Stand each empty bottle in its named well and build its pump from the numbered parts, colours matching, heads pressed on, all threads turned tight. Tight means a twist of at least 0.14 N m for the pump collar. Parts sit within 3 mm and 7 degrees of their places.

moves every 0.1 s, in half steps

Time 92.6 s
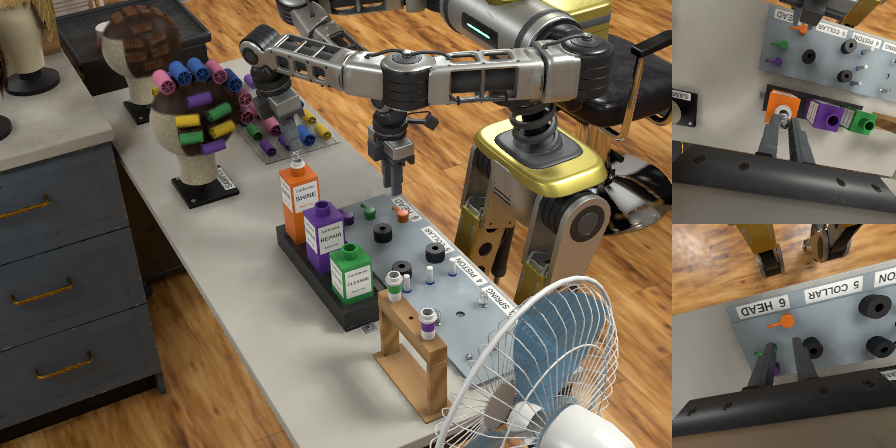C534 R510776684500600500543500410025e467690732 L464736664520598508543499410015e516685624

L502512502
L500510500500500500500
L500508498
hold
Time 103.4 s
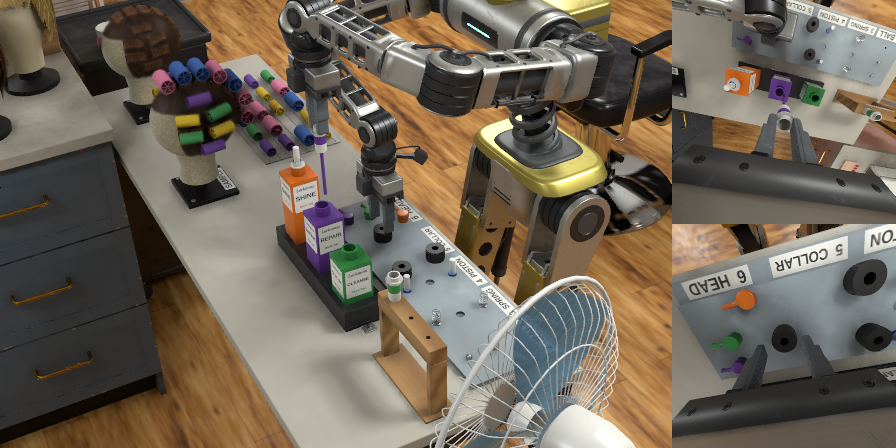C534 R503786668500600501544501410050e469702723 L477714639500600500544500410020e531670590

L490524516
L498516504
L500508502
hold
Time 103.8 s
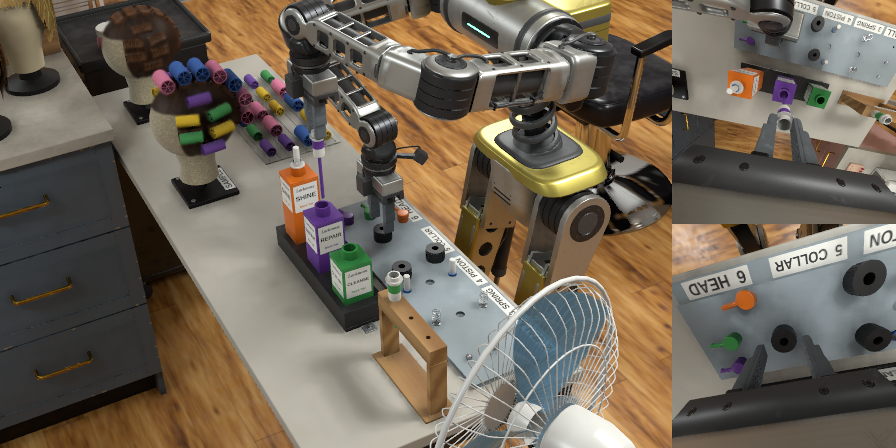C534 R503786668500600501544501410050e469702723 L476717640500600500544501410020e529672591

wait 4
R500498500
hold
hold
hold
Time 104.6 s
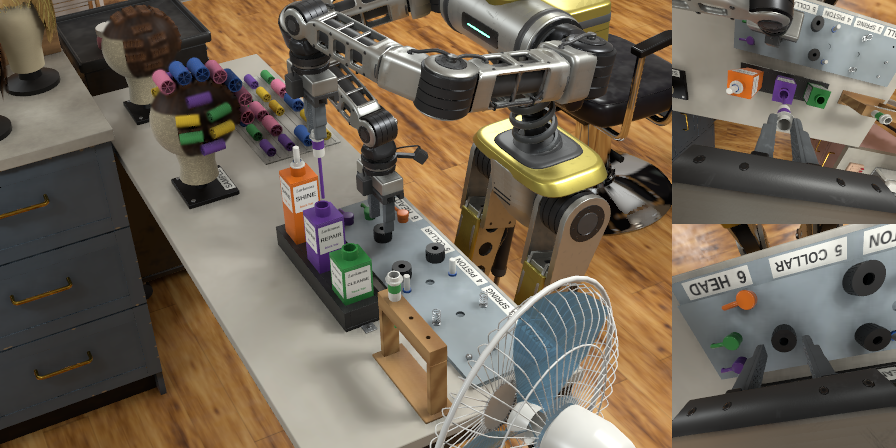C534 R503786668500600501544501410050e469701723 L476717640500600500544500410020e529672591

L498516498
L496536498498500500500
R500500500 L496564500
L498584502
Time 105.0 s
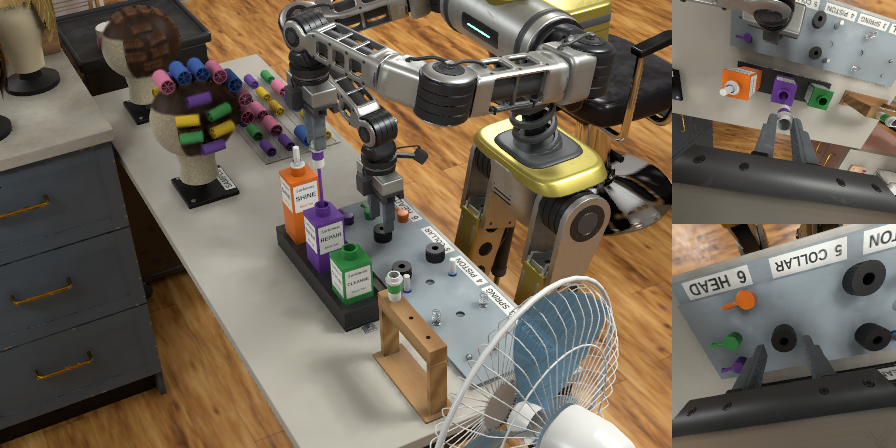C534 R503786668500600501544501410050e469701723 L476724640500600500544500410020e529676591

L500592500
L500586498
L500562500
L500538500
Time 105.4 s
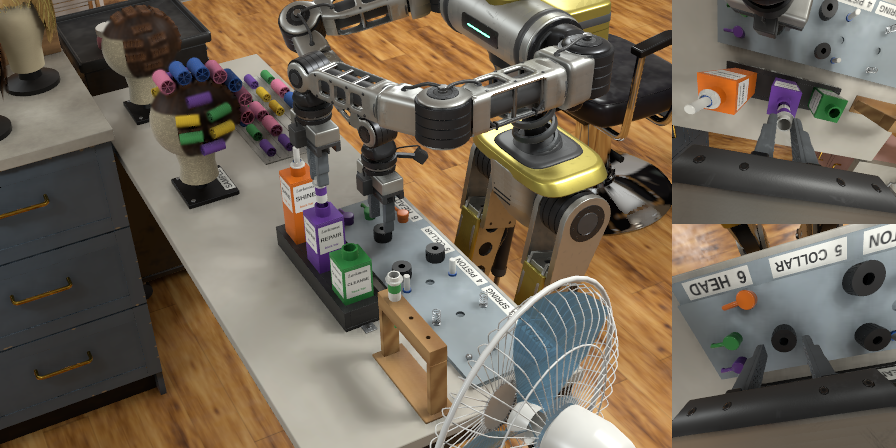C534 R503786668500600501544501410050e469701723 L476742639500600500544500410020e528685590

L500522500
L500512500
L500506500
hold
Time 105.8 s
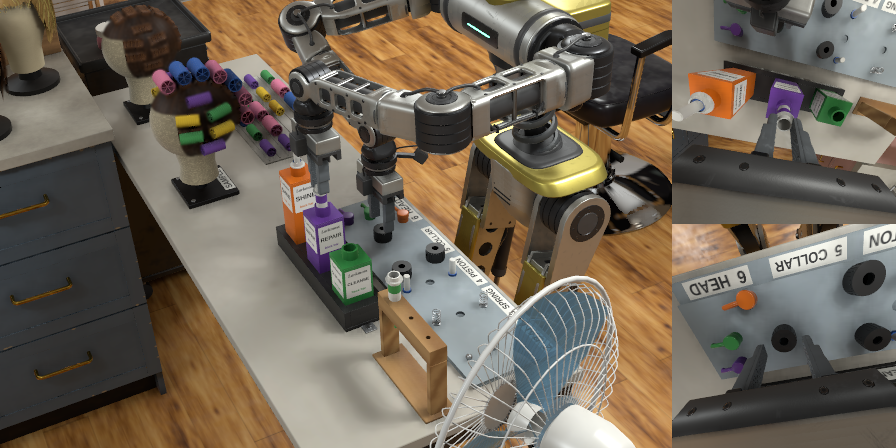C534 R503786668500600501544501410050e469701723 L476745640500600500544500410020e528687590

hold
hold
R502514500498500500500 L500510500
R502528500 L500522500
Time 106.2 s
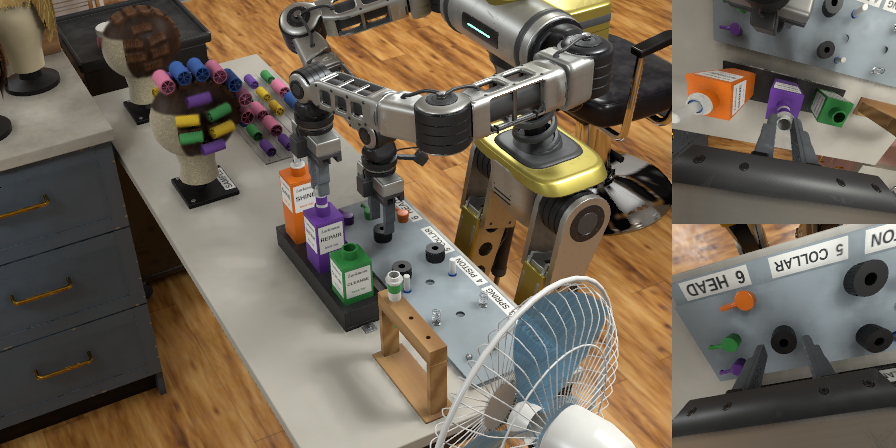C534 R504788668500600500544500410050e469702723 L476747640500600500544500410020e528687590

R502532500 L500532500
R500528500 L500534500
R500518500 L500526500
R500508500500500500481 L500514500500500500514
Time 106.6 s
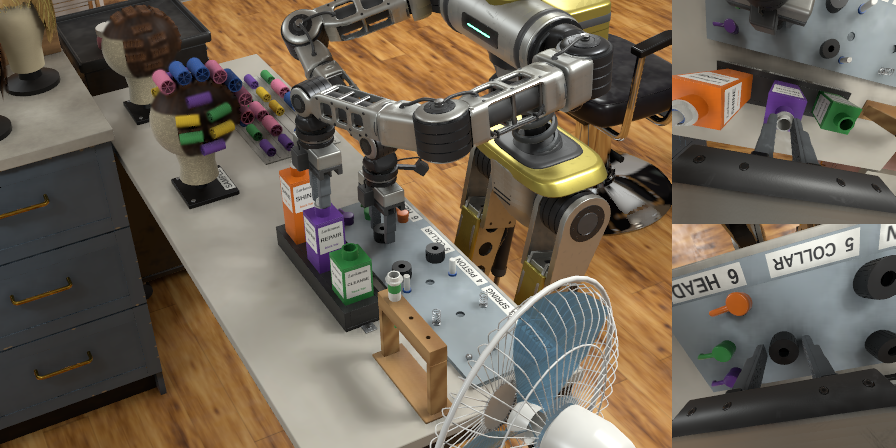C534 R504793668500600500544500410049e470706723 L476753640500600500544500410020e528690590

hold
R500502500 L500500500
L500496500
R500498500500500500493 L500492500
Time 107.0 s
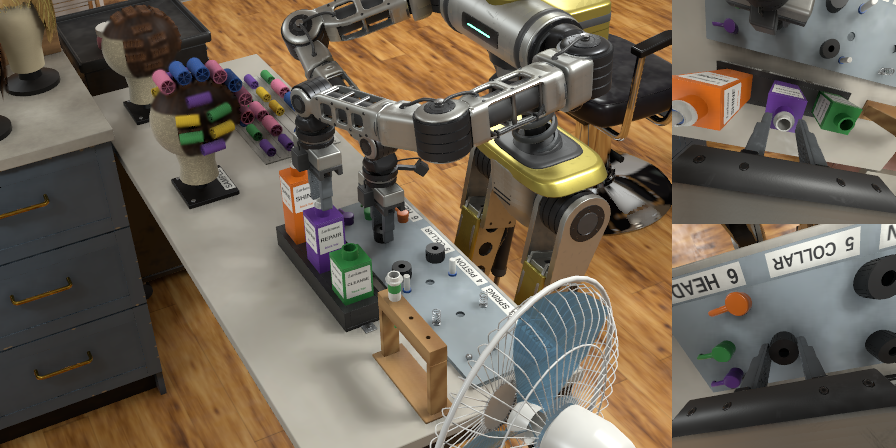C534 R504793668500600500544500410036e470706722 L476753640500600500544500410034e528691590

R500482500500500500504 L500484498
R496456500 L504476490
R484420498500496500500 L519472461
R472392497500492498500 L536474427
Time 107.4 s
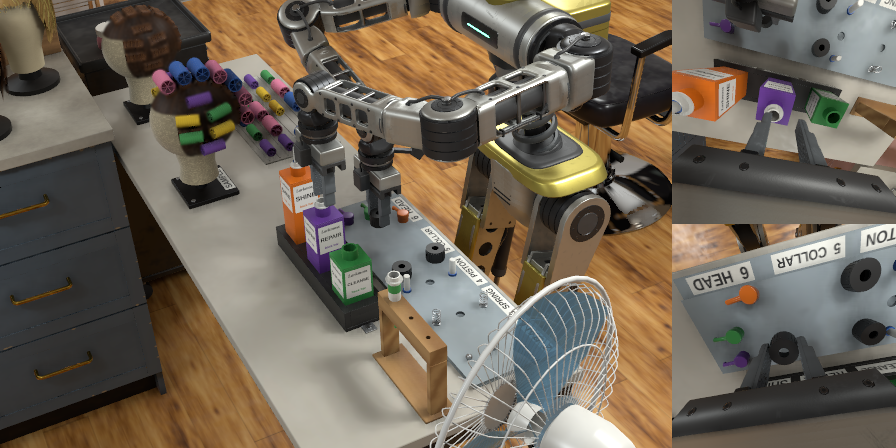C534 R501780667500600499545499411036e468700724 L479748634500600500544500410034e530688587

R458380495500488498500 L549476399
R444378493502484500500 L559480382
R434378494502482500500 L561484374
R428382494500482500500 L561488374
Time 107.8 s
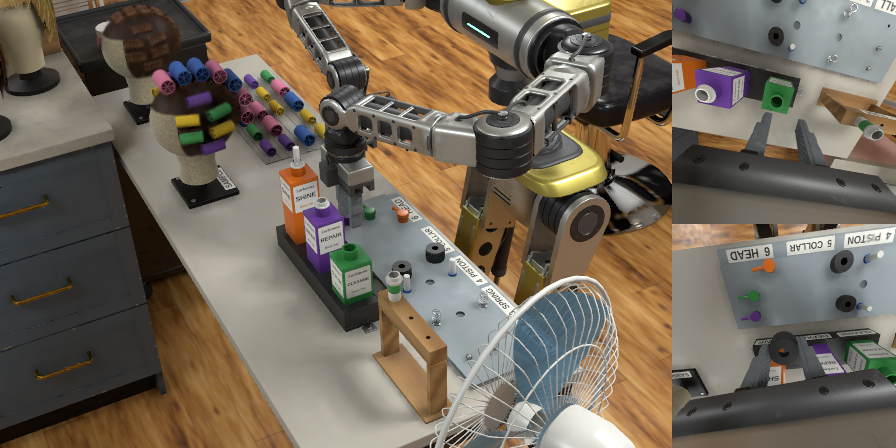C534 R489754666500600499556499417036e467683732 L491744608499600500544500410034e548686570

R428384494500480500500e505468520 L561490374e603488445
R428384492502480500500e508444518 L561492376
R426388494500480500500e512434508 L555498388
R430392492500482500500 L548506407
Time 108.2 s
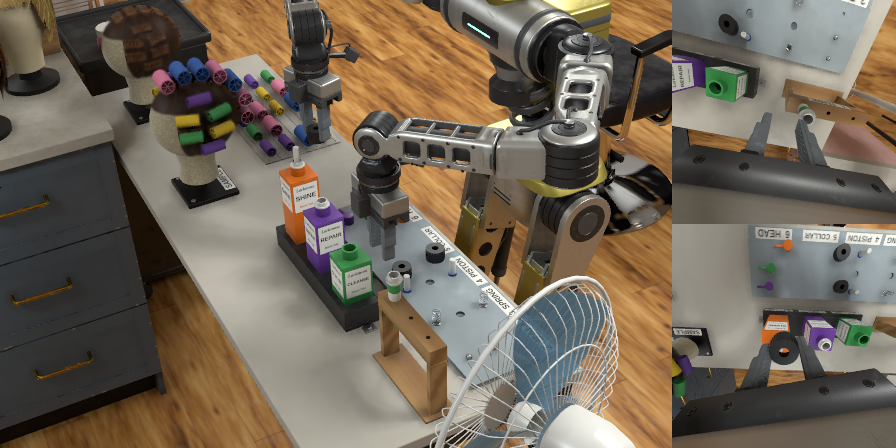C534 R473728665500600499568499426036e469671737 L504743583499600500544500410034e570685560

R442414496500484500500 L528510441
R456444495500488502500 L513516472
R472476497500492502500 L504514490
R486500498 L500508496
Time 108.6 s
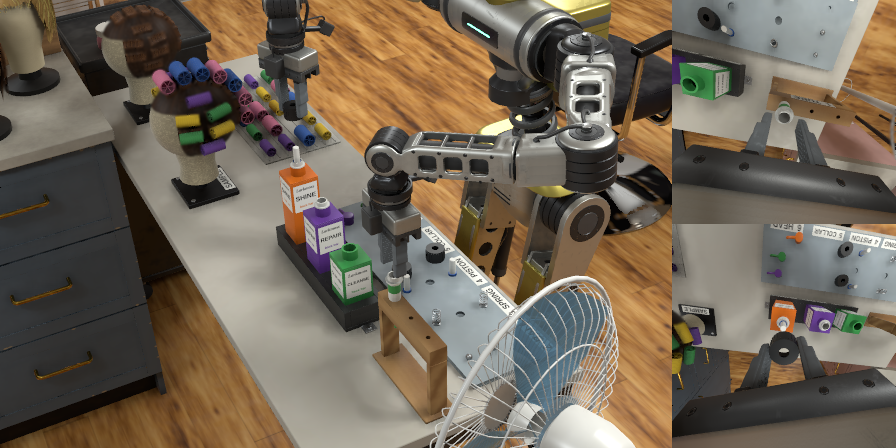C534 R465718664500600499573499432036e470667736 L507745577500600500543500410034e576686558

R494510500
R498508500
R500504500
hold
hold
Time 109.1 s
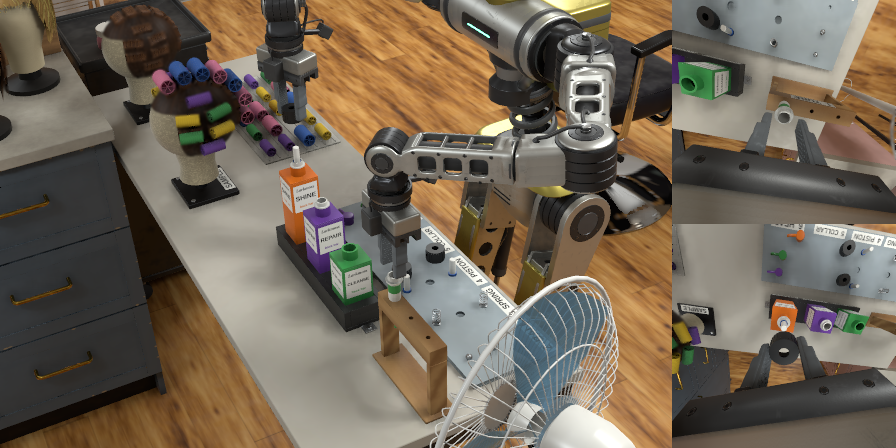C534 R464719664500600499573500432036e469668736 L507746576500600500544500410034e576686558

R500516500
R500538500502500500500
R500566500
R500584500
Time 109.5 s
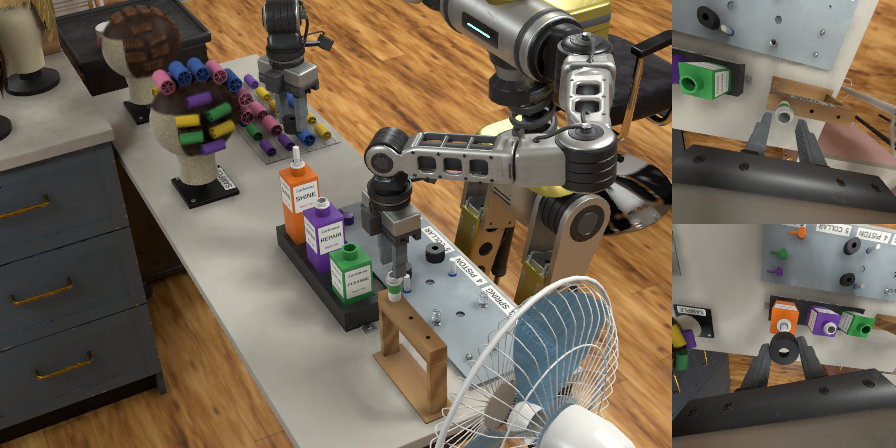C534 R464727664500600500573500432036e468671736 L506746577500600500544500410034e576686558

R500576500
R500554500e498516500
R500536500e498510500 Le502494502
R500522500
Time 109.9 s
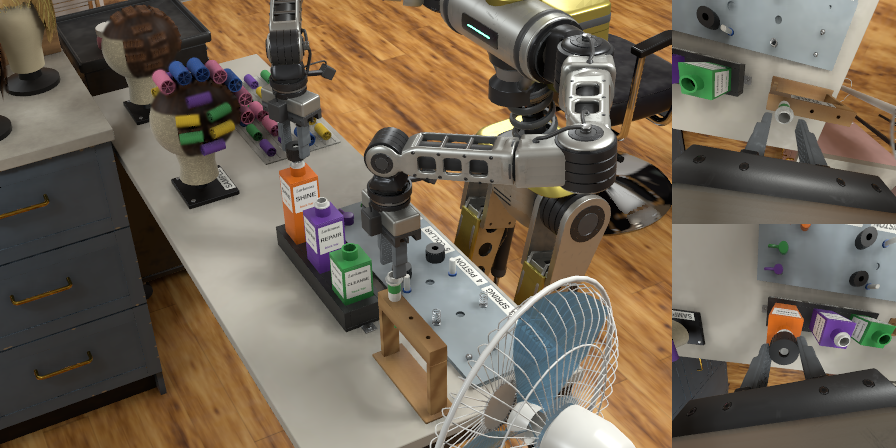C534 R464740664500600500573500432036e468677735 L506746576500600500544500410034e576686558

R498518500
R498516502
R500508500
hold
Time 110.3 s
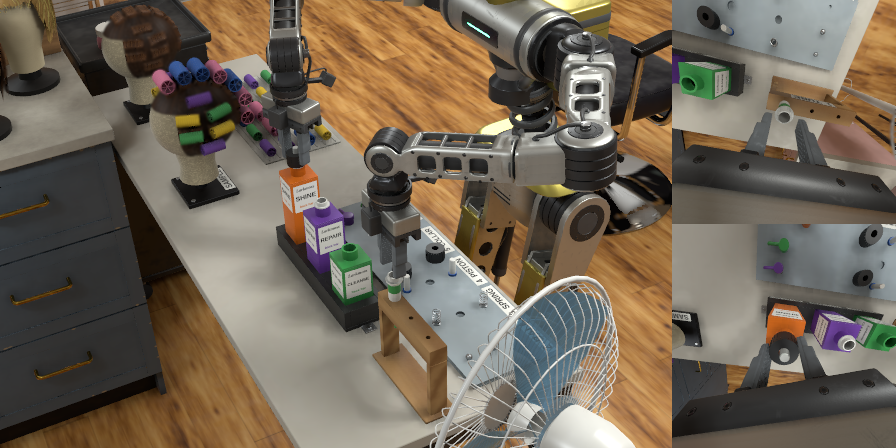C534 R464744664500600500573500432036e467678735 L506746576500600500544500410034e576686558

hold
R500500500500532500500
R502502500498566500500
R502504500498592500500
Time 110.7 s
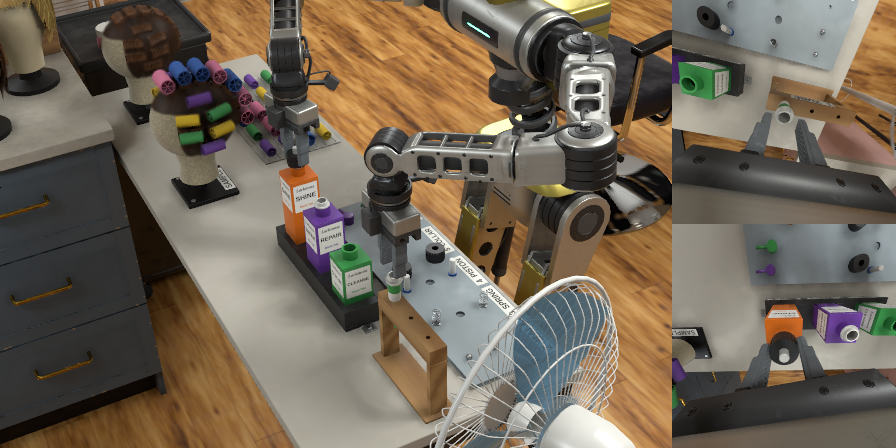C534 R464744664500600500555500416036e467678735 L506746577500600500544500410034e576686558

R500506500500608500500e500496498
R500510500500614500500
R500512500500616500500
R500510500500616500500e502492496
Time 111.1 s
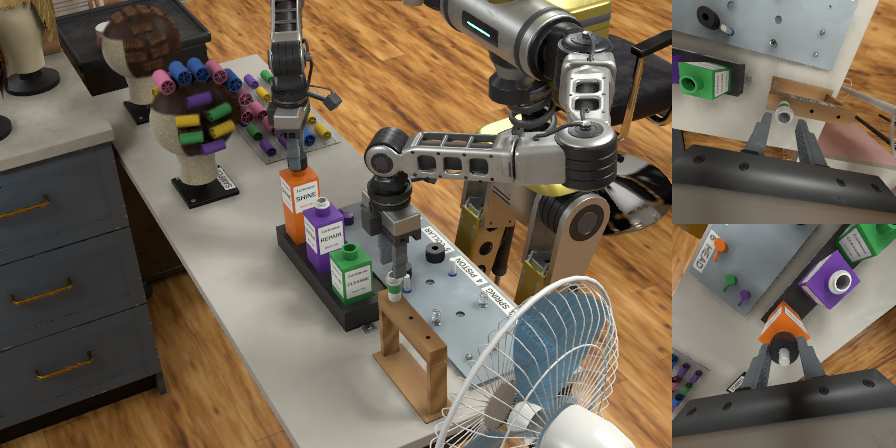C534 R464746664500600500475500403036e467678735 L506746576500600500544500410034e576685558

R500504500500616500500
R500504500500616500500
R500504500500616500500
R500504500500616500500
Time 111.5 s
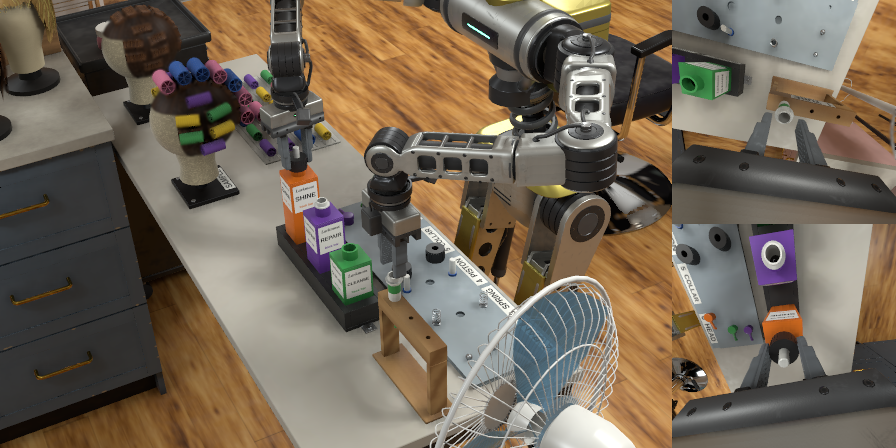C534 R464746664500600500410500457036e468677735 L506745577500600500544500410034e576686558

R500504500500616502500
R500504500500616502500e502488494
R500504500500616500500
R500504500500616500500
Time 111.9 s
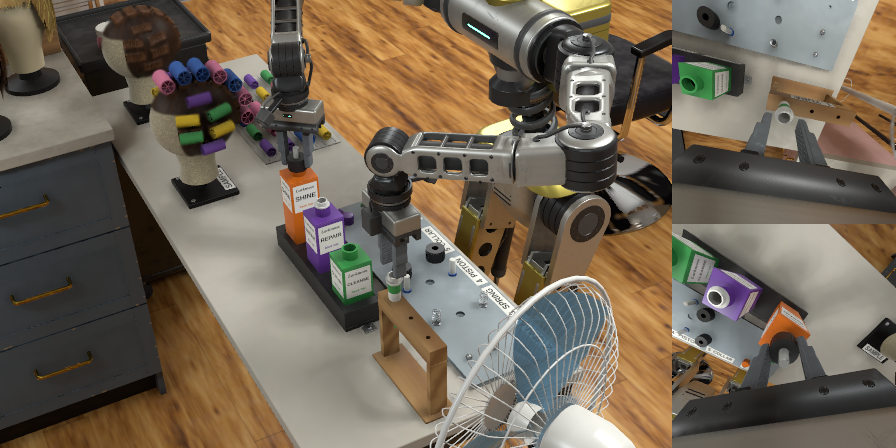C534 R464746664500600500409500541036e468675734 L507746577500600500544500410034e576686558

R500504500500616500500 L500500500
R500504500500616500500
R500504500500616500500
R500504500500616500500e502486494
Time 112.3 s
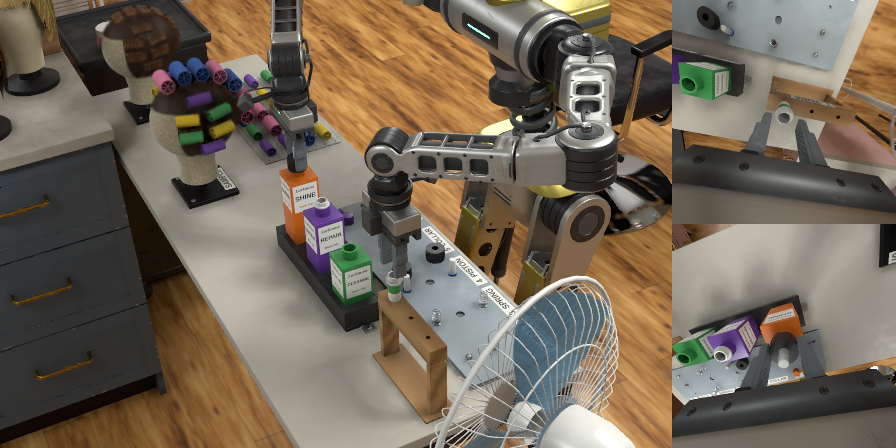C534 R464746664500600500463500593036e468674734 L507746577500600500544500410034e576686558

R500504500500616500500
R500502500500616500500
R500502500500616500500
R500502500500616500500
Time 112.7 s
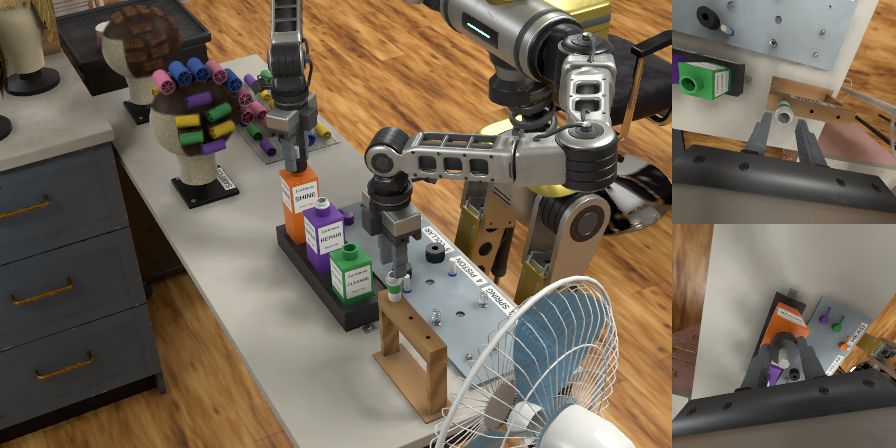C534 R464746664500600500556500583036e468671733 L507746577500600500544500410034e576686558

R500502500500612500500
R500502500500592500500e502490494
R500502500500566500500
R500502500500536500500
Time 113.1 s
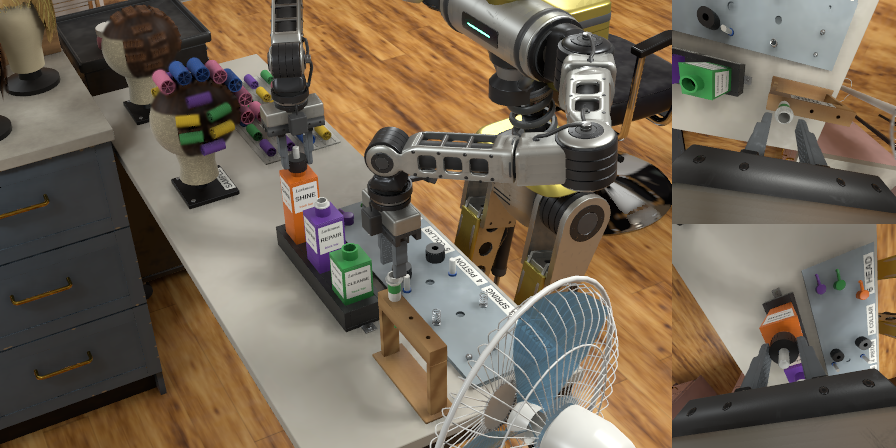C534 R464746664500600500596500529036e469670733 L507745577500600500544500410034e576686558

hold
hold
R500502500500468500510
R500502500500432498500
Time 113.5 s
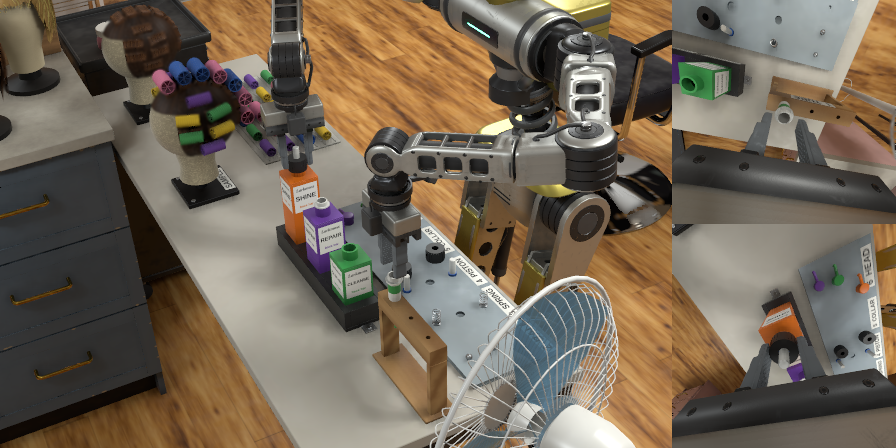C534 R464746664500600500595500532038e469670733 L507746577500600500544500410034e576686558

R498502500500406498500
R498500500500392500500e498508504
R500500500500386500500
R502500500500384500500
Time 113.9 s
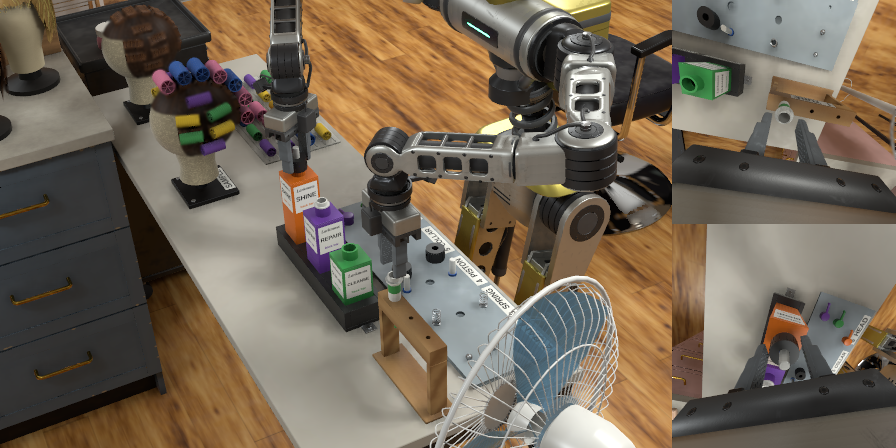C534 R464747664500600500546500589046e468672733 L507745577500600500544500410034e576686558

R500500500500384500500
R498500500500384500500e500504502
R500500500500384500500
R500500500500384500500
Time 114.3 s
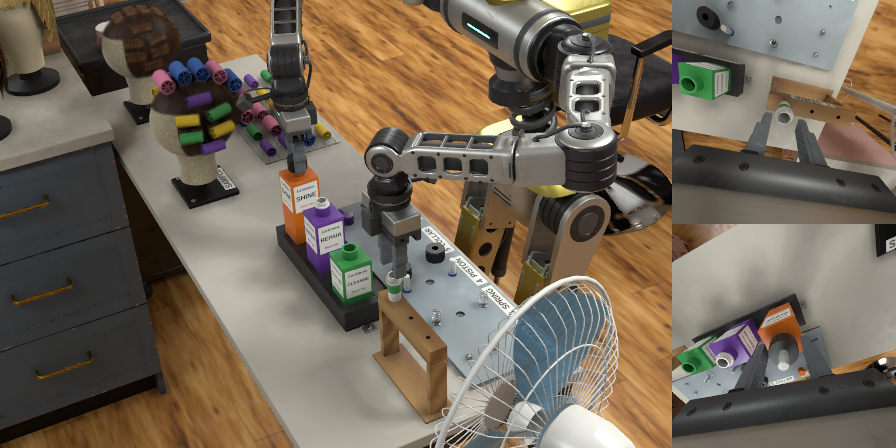C534 R464747664500600500461500592046e468674734 L507746577500600500544500410034e576686558

R500500500500384500500
R500500500500384500500
R500500500500384500500e500500502
R500500500500384498500
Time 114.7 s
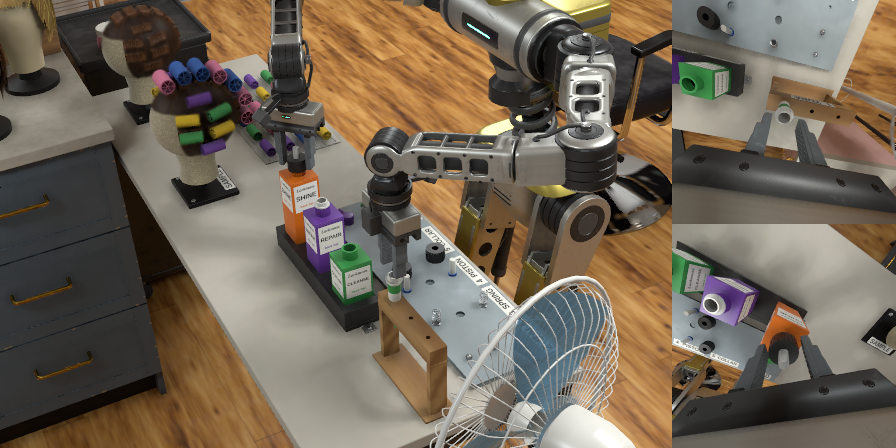C534 R464747664500600500405499530046e468676734 L507746577500600500544500410034e576686558

R500500500500384498500
R500500500500384500500
R500500500500384500500
R500500500500384500500
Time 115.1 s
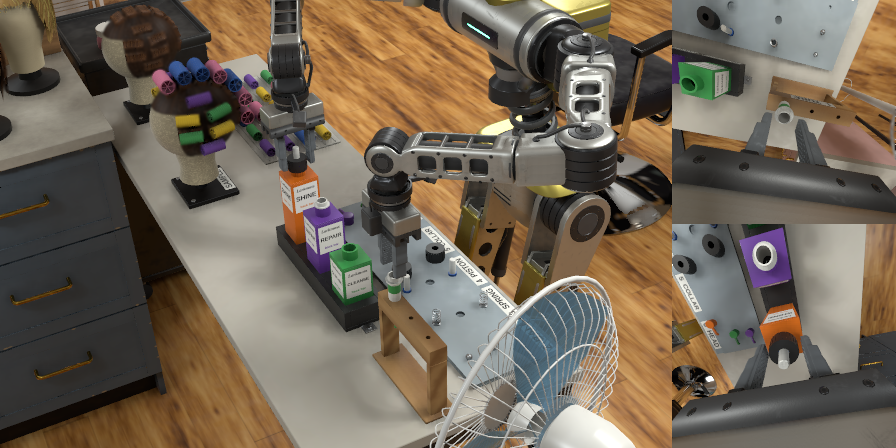C534 R464747664500600500416500446046e467678735 L507746577500600500544500410034e576686558

R500500500500384500500e500500500
R500500500500384500500
R500500498500384500500
R500500500500388500500
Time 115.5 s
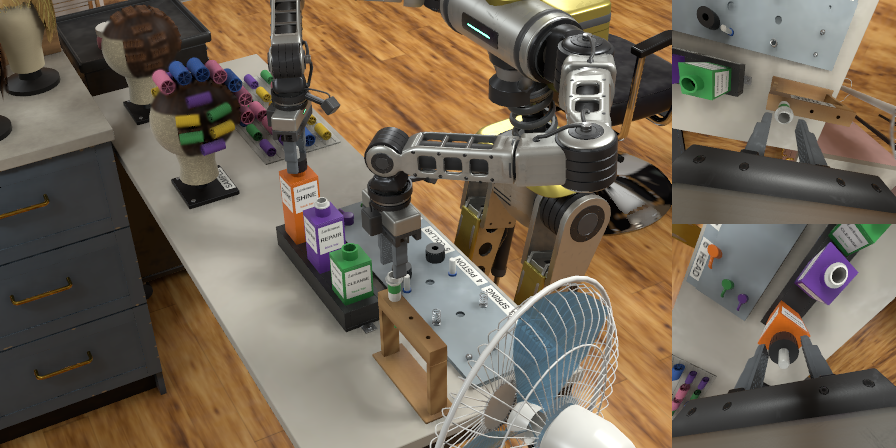C534 R464746664500600500487500401046e467679735 L507746577500600500544500410034e576686558

R500502500500408500500
R500500500500438500485
R500500500500494500500
R500500500500550500500e500494496
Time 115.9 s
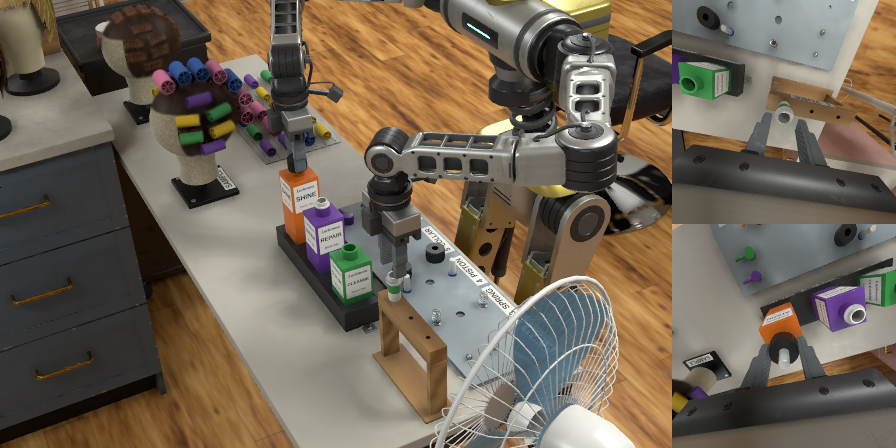C534 R464747664500600499533500406036e467680735 L507746577500600500544500410034e576686558

R500500500500586500500
R500502500500604500500
R500502500500610500493e502490498
R500502500500612500504
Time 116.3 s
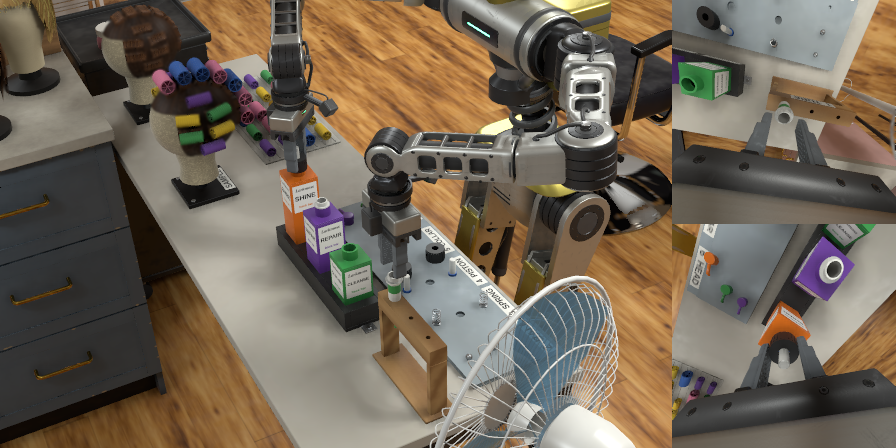C534 R464747664500600500458500409036e467678735 L507746577500600499544500410034e576686558

R500502500500612500500
R500502500500612500500
R500502500500612500500
R500502500500612500500
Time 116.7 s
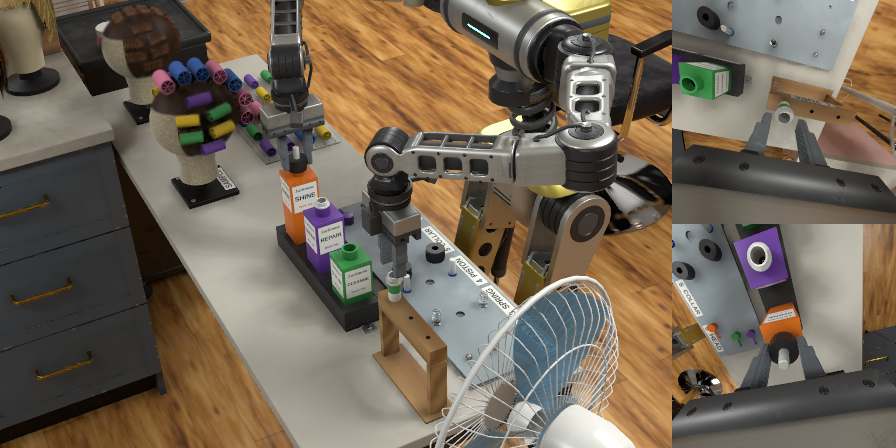C534 R464747664500600500404500470036e467677734 L507745577500600500544500410034e576686558

R500502500500612500500e500492498
R500502500500612500500
R500502498500610502500
R500502498500610502500e502490498
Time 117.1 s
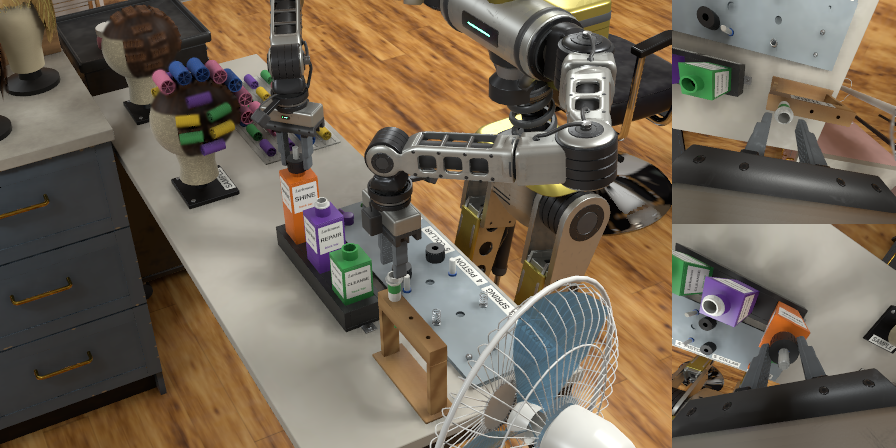C534 R464747664500600500409500542036e468676734 L507746577500600500544500410034e576685558

R500502500500612500500
R498502500500612500500
R498502500500612502500
R500502500500612502500e502488498
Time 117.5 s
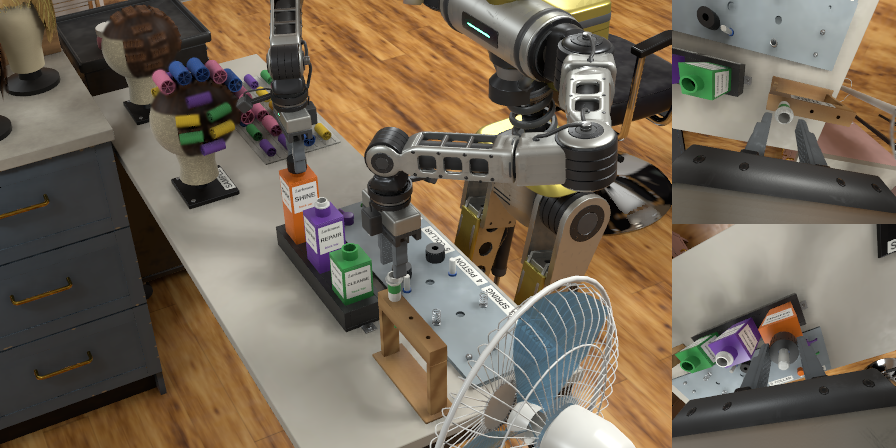C534 R464747664500600500480500598036e468674734 L507746577500600500544500410034e576686558

R500502500500612502500
R500500500500612500500
R500500500500612500500
R498500500500608500500
